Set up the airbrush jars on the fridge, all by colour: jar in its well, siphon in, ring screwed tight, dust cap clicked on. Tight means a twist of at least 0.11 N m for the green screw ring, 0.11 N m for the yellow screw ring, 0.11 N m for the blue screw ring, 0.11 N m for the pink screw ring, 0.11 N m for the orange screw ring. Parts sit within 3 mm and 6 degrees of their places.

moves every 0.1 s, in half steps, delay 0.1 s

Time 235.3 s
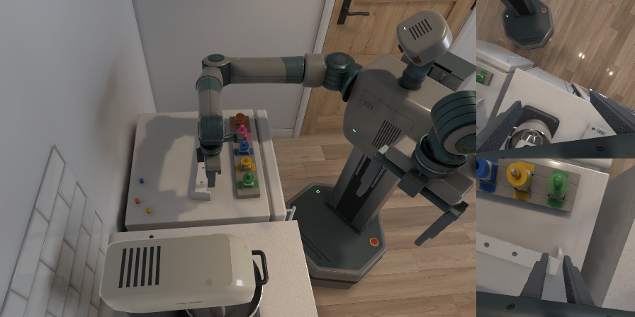C553 R477751414495600499517500401028e486696498 L579653333500600500564500423128e659616333

R371536462498494508500
R371536464498494508500
R373538462498494510500
R373540464498494510500
R377542464498494510500
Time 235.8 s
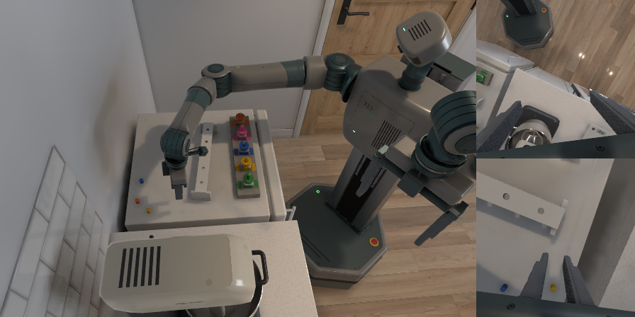C553 R446760405492600498522500402028e487699485 L579653333500600500564500423128e659616333

R385540466498494510500
R401536470498494510500
R426530479498494508500
R452522487
R476514494
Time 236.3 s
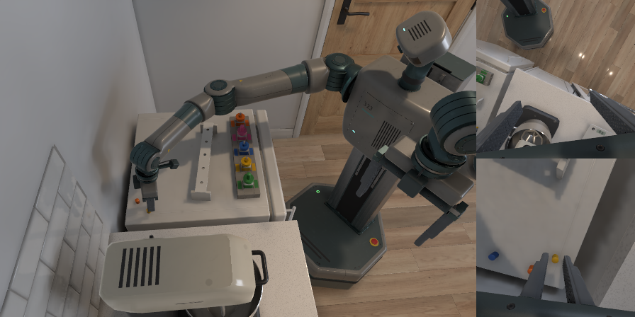C553 R428767400489599496525499403028e492700467 L579653333500600500564500423128e659616333

hold
hold
R502498502
R502498502500500502500
hold
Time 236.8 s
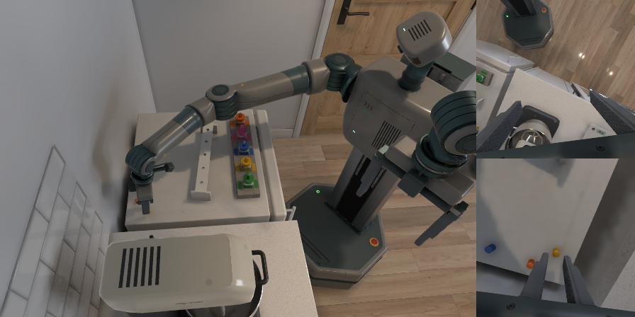C553 R425768399487599496526500403028e492700465 L579653333500600500564500423128e659616333

hold
R506510502
R508522502
R508532502
R504530502
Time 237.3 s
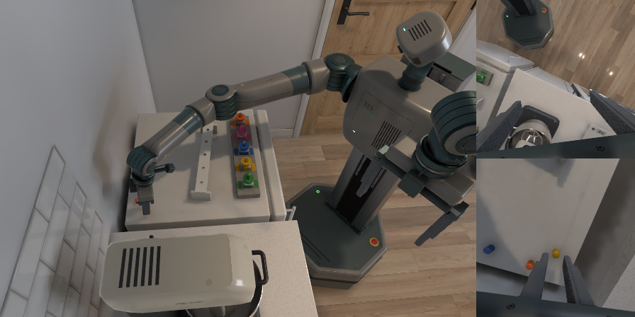C553 R426771399487599496526500403028e492702466 L579653333500600500564500423128e659616333

R502518502
hold
R504500502
R504498502500500500479
hold
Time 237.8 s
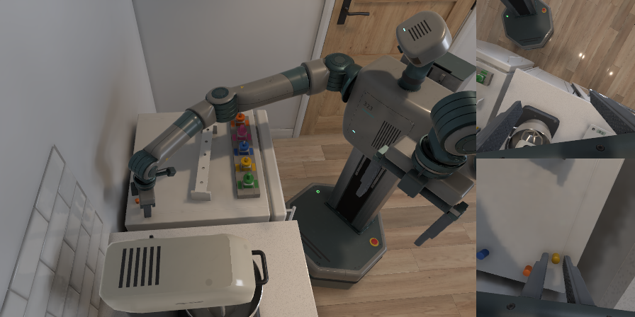C553 R426774399487599496526500403024e492704466 L579653333500600500564500423128e659616333

hold
R504498502
hold
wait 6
R504484504
R508468506
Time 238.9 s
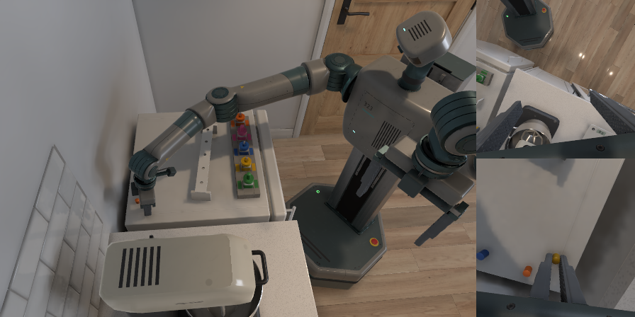C553 R426773400487599496526500403014e492703466 L579653333500600500564500423128e659616333

R530450517500502500500
R556440529500504500500
R585440545500506500500
R603446556500506498500
R615454562500506498500
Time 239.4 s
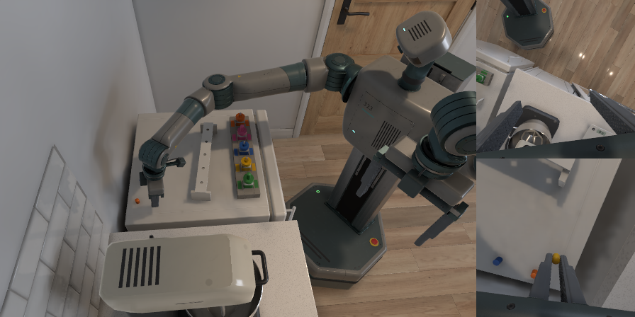C553 R438763406485599497523500403014e488700484 L579653333500600500564500423128e659616333

R619458564500506496500
R621462564500506496500
R623464564500506496500
R623468564500506496500
R623468564502506498500
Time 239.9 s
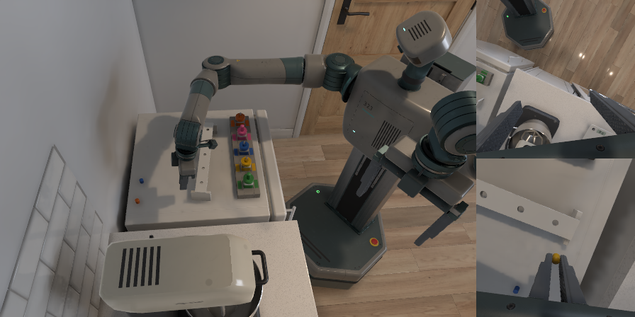C553 R465755420485599496518499402014e487698505 L579653333500600500564500423128e659616333

R623470564502506498500
R623472564502506498500
R623474564500506496500
R623476564500506496500
R623478566502506496500e505486538
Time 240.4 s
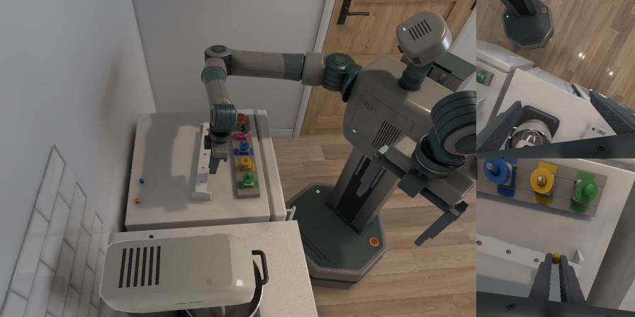C553 R490749433485599497514499401014e488696517 L579653333500600500564500423128e658616333

R621480564502508498500
R613484558502508498500
R599488552
R575494539502504498500
R552500527
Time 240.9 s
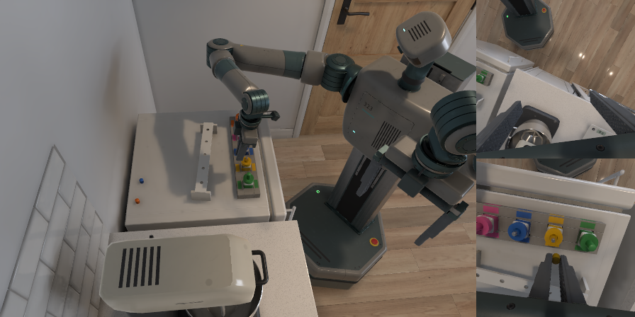C553 R511747444485599498510500400014e489694522 L579653333500600500564500423128e658616333

R528502512500502498500
hold
R506498502
hold
hold
R502498500
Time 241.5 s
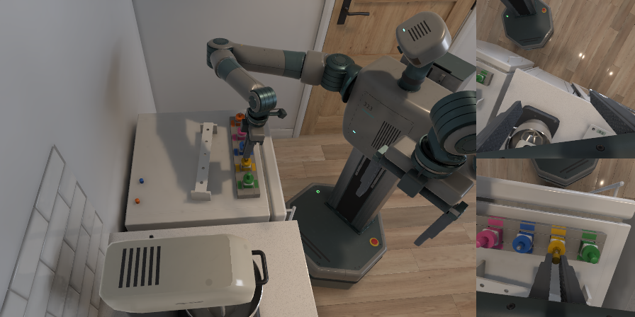C553 R513747445486599498509499400014e489694523 L579653333500600500564500423128e658616333

hold
R500498498
hold
R502498498
hold
hold
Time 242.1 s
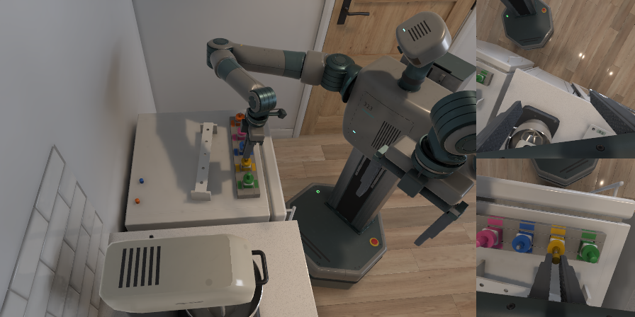C553 R513747445486599498509499400014e489694522 L579653333500600500564500423128e658616333

hold
R502500500
R500504502
R500506502
R500510502
R502510500
R502512500
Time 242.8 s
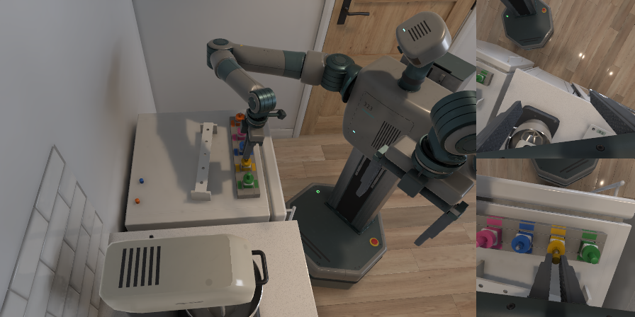C553 R513749445486599498509500400014e489695523 L579653333500600500564500423128e658616333

R504512500
R504514500
R502514502
R502512502
R502512502
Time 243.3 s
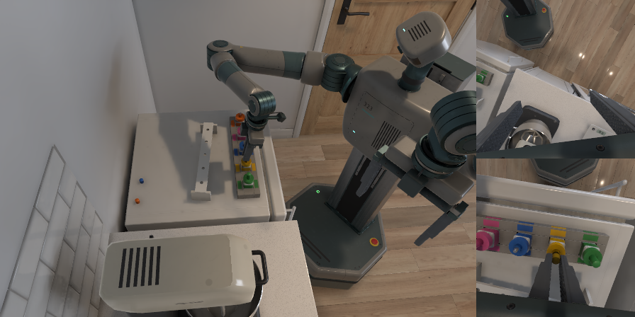C553 R513752445486599498509499400014e489697523 L579653333500600500564500423128e658616333

R502512500
R502514500
R502514500
hold
hold
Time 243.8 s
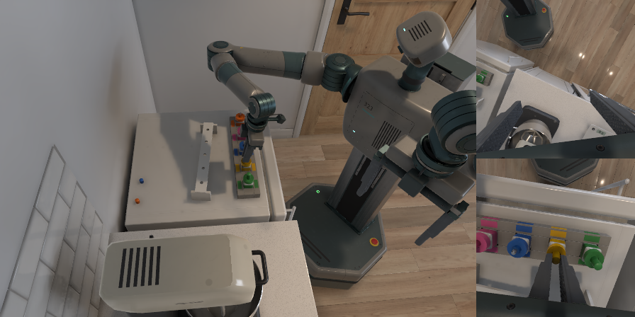C553 R513753445485599498509499400014e489698523 L579653333500600500564500423128e658616333

hold
R502506502
R502500502500500500510
R502498500
hold
hold
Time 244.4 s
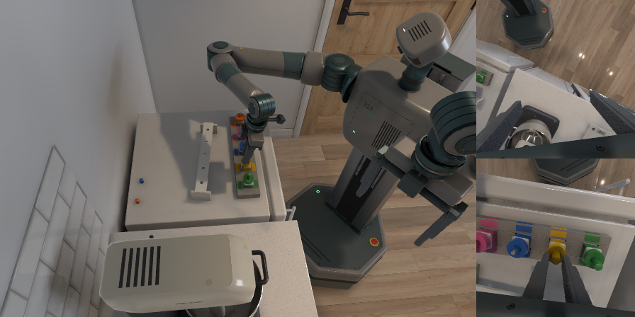C553 R513754445486599498509500400024e489698523 L578653333500600500564500423128e658616333

R504494502
R504484502
R500470500
R490456498
R476450496e500472500
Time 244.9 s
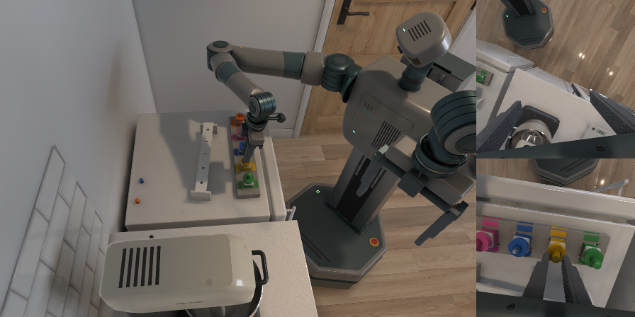C553 R512750445486599498509499400024e489696523 L579653333500600500564500423128e658616333

R444462493500496500500e502478512
R412480488500494500500
R386500486500494500500
R376510482500494500505
R372518482500494502500
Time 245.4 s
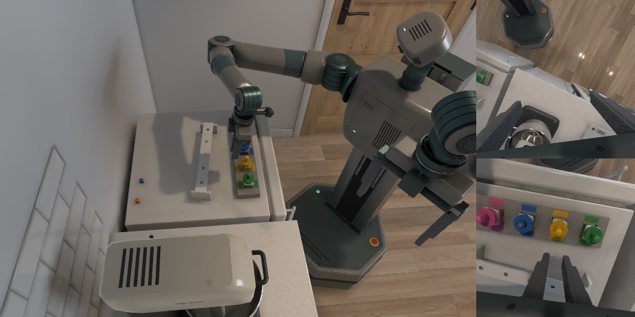C553 R494746442487599498512500401029e490694526 L579653333500600500564500423128e658616333

R372520482500494502500
R372524482500494502500
R372526482500494502500
R372528482498494504500e494510474
R372530482498494504500e493508464
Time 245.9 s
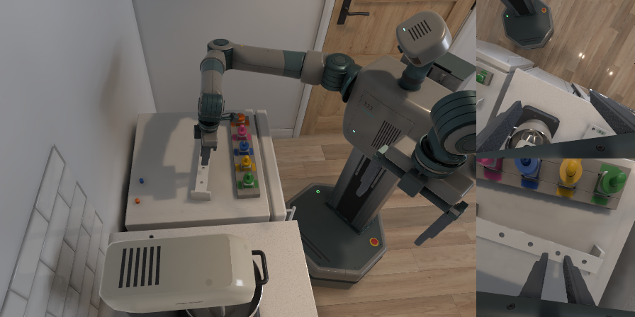C553 R469751439488599498516500401029e489697523 L579653333500600500564500423128e658616333

R372532482498494504500e491508454
R374534480500494502500
R374534480500494502500
R374534480500494504500
R376536482500494504500
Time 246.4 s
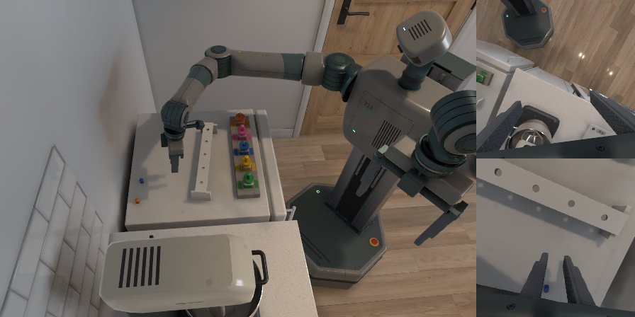C553 R439759435488599497521500402029e487699512 L579653333500600500564500423128e659616333

R380538482500494504500
R390536484498494504500
R404534484498494504500
R430526489500496504500
R456520493
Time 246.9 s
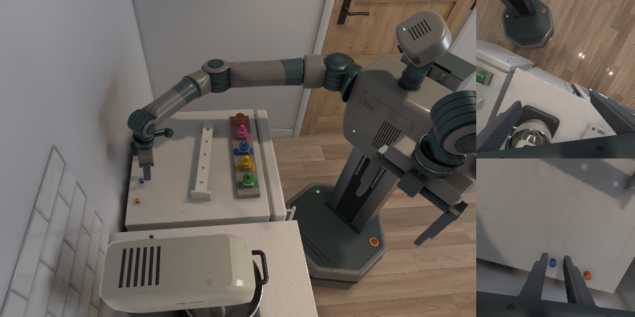C553 R417767432488599496525499403029e487701494 L578653333500600500564500423128e659616333

R480510496
hold
hold
R502498500
hold
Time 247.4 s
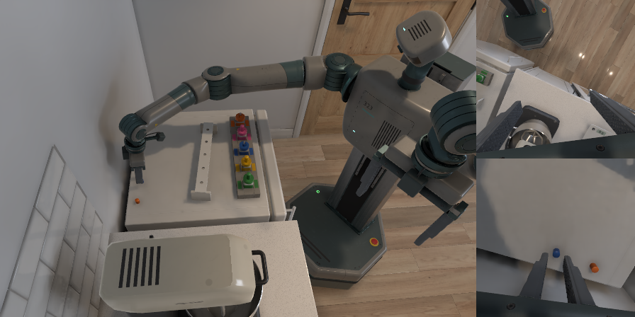C553 R414768431487599496525500403029e487701491 L579653333500600500564500423128e659616333

hold
R504510500
R506522500
R506532500
R504530500
R502520500
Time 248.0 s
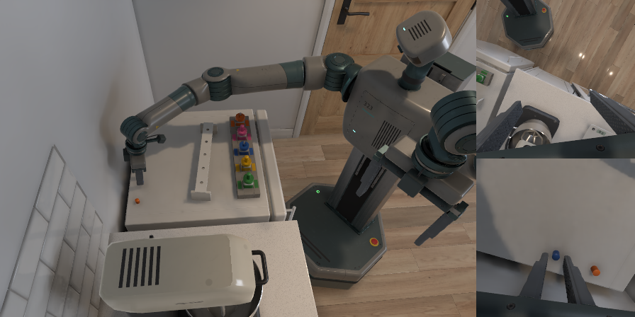C553 R414773431487599496525500403029e487704491 L579653333500600500564500423128e659616333

hold
R504500502
R504498502500500500478
hold
hold
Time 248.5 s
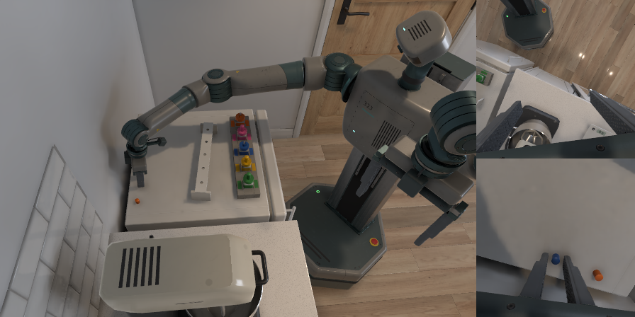C553 R414774431487599496525500403014e487704490 L579653333500600500564500423128e659616333

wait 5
R504496502
hold
hold
hold
hold
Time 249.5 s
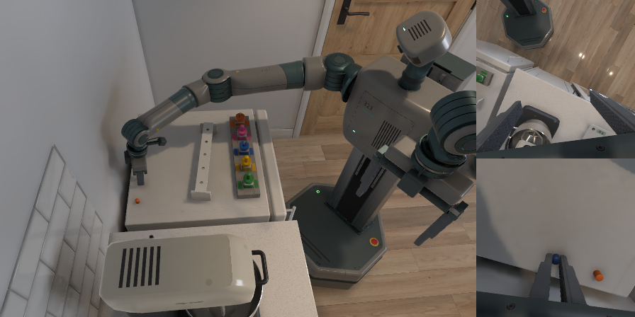C553 R414774431487599496525500403014e487704491 L579653333500600500564500423128e659616333

R504484500
R508470502
R528454508
R552446519500502500500
R582444529500504500500
R601448536500506500500
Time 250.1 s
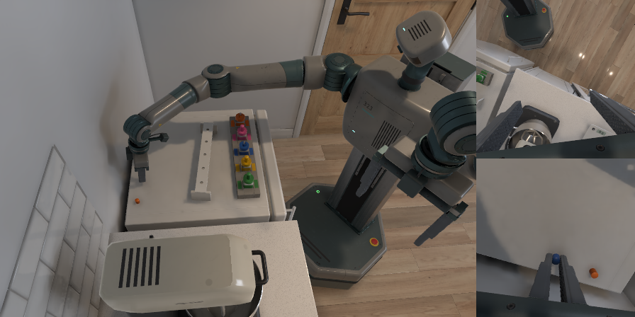C553 R419767433486599497525500403014e487701501 L579653333500600500564500423128e659616333

R615454540500506498500
R621460542500506498500
R623464542500506496500
R623468542500506496500
R623470542500506496500
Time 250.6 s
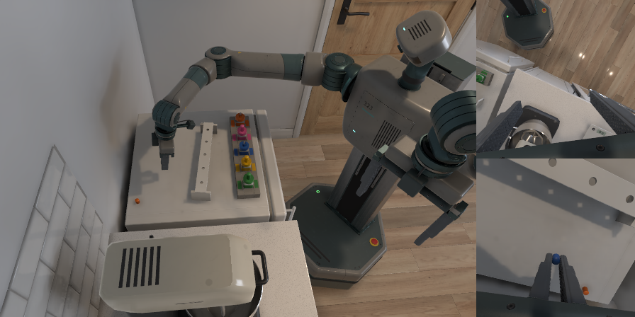C553 R443758441485599497521500402014e489699522 L579653333500600500564500423128e659616333

R623470542500506496500
R625472542
R625474542500506498500
R625474542e517488552
R625476544500506498500e515482542
